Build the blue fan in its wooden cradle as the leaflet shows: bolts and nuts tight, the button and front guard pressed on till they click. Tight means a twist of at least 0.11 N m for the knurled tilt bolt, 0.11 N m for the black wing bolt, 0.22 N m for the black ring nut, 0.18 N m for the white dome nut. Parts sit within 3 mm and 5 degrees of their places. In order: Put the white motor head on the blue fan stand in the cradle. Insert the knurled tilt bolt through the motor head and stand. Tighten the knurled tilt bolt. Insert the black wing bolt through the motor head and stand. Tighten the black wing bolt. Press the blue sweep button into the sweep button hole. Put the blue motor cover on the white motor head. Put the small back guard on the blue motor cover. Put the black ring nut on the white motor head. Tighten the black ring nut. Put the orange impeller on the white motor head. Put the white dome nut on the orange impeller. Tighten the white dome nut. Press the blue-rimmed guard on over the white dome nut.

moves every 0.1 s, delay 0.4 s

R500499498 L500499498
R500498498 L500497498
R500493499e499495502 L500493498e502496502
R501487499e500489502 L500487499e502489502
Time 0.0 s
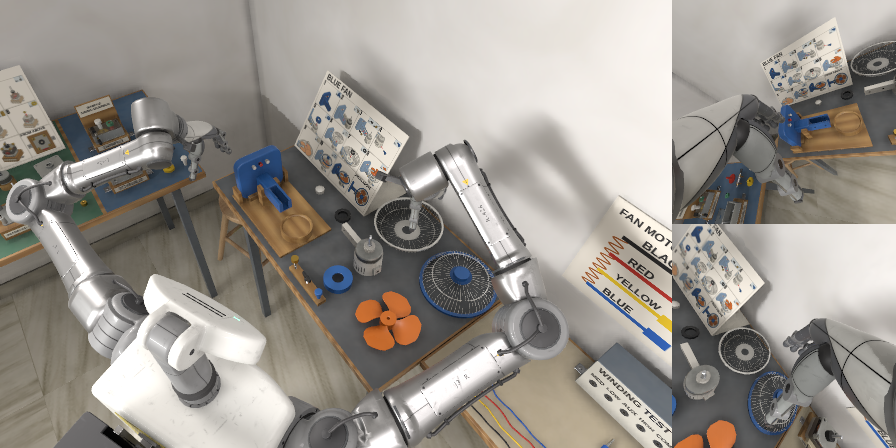C551 R554707439500600500549500587103t509490633i525612635m507613635r489613631e587680345 L423703472500600500451500413104t509510633i525388635m507387635r489387631e335696427

R501481498e500483501 L500481499e502482502
R500477498e499479501 L500476498e503480503
R500473498e498478502 L500473498e504479504
R500474499e499479502 L500474498e503479503
R500476499e499479502 L500476498e503479503
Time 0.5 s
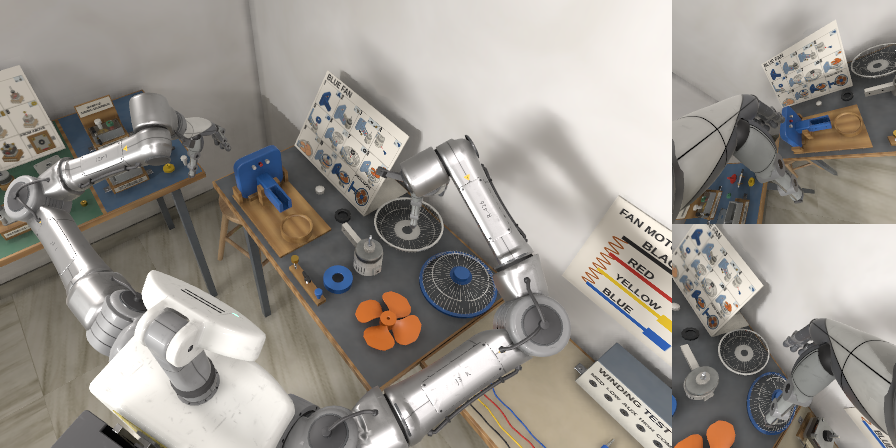C551 R554702439500600500549500587103t509490633i525612635m507613635r489613631e587676345 L423698472500600500451500413104t509510633i525388635m507387635r489387631e336691427

R500477498e500479501 L500476498e503480503
R501477498e500479501 L500476499e502479502
R501477498e500479501 L501477498e502479502
R500477498e499479501 L501477498e502479502
R500480498e499481501 L500480498e502482502
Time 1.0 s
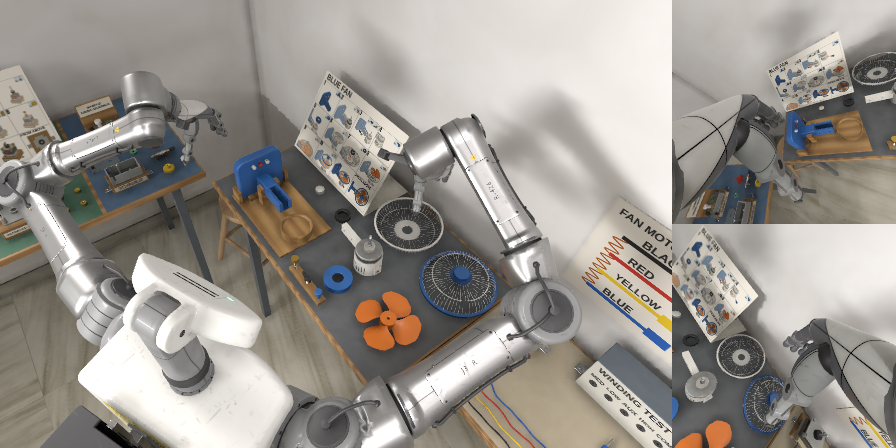C551 R554690439500600500549500587103t509490633i525612635m507613635r489613631e586664346 L423686472500600500451500413104t509510633i525388635m507387635r489387631e336680428

R500482499e500483502 L500481499e502484502
R500479499e500481502 L500479499e502482503
R500476498e500478502 L500476498e502479503
R501476498e500478501 L500476497e502478502
R501477498e500479501 L500476497e502478502
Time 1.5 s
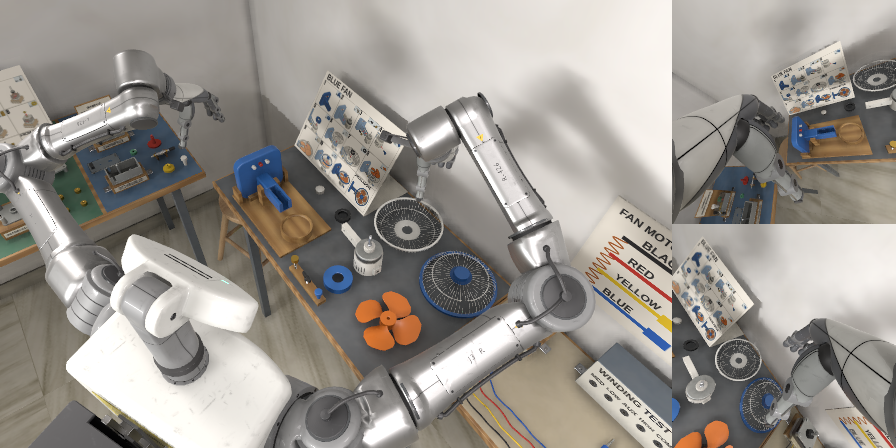C551 R554679439500600500549500587103t509490633i525612635m507613635r489613631e586653345 L423675472500600500451500413104t509510633i525388635m507387635r489387631e336669427

R500476498e499478502 L500476498e502478502
R500477498e499479502 L500477499e502480502
R500482498e500482501 L500482499e502483502
R501488499e501487501 L500488498e501487501
L500494498
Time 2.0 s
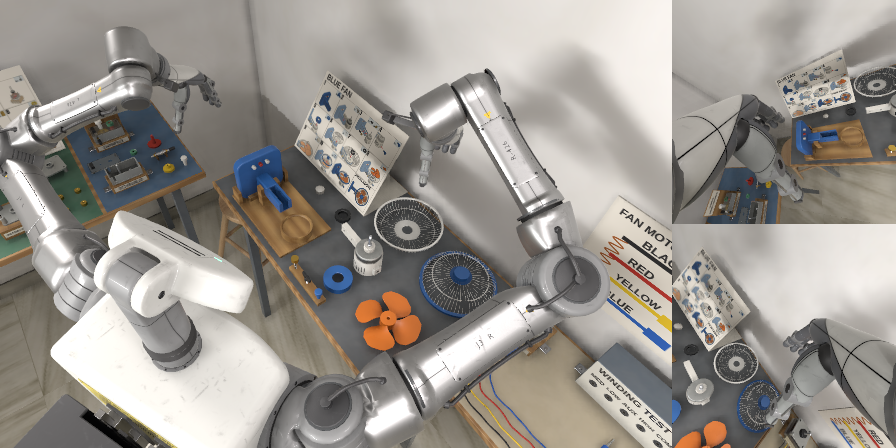C551 R554667439500600500549500587103t509490633i525612635m507613635r489613631e586641345 L423663472500600500451500413104t509510633i525388635m507387635r489387631e336657427

hold
R500500498
hold
hold
hold
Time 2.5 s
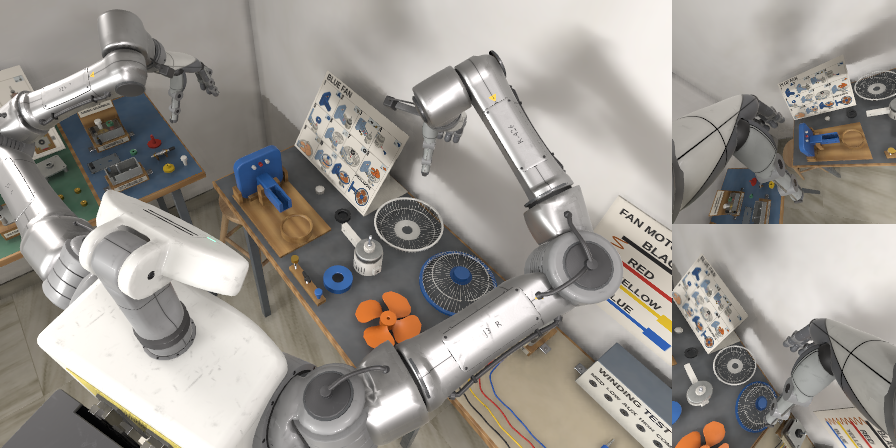C551 R554662439500600500549500587103t509490633i525612635m507613635r489613631e587635345 L423658472500600500451500413104t509510633i525388635m507387635r489387631e335651427

B500504497
B501512493
B503522487
B504530482
L496501502 B505538477
B506546473
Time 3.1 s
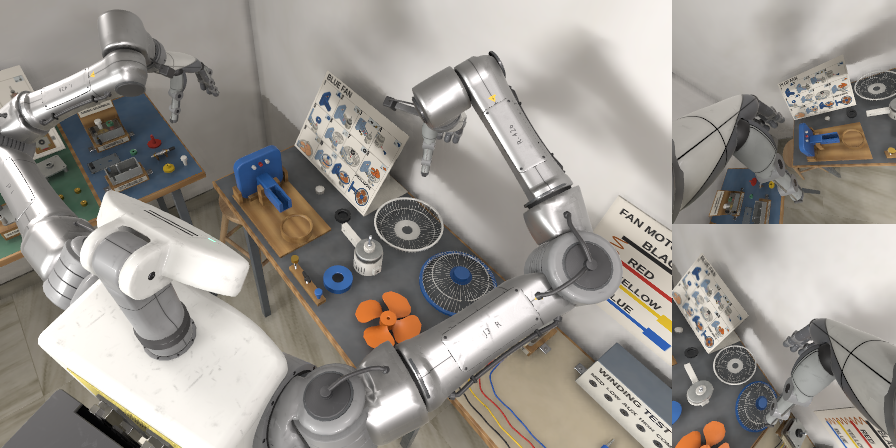C551 R554662439500600500549500587103t509490633i525612635m507613635r489613631e585635345 L423658472500600500451500413104t509510633i525388635m507387635r489387631e335651429

B508552468
B509558465
B509562462
B509565461
B510567460
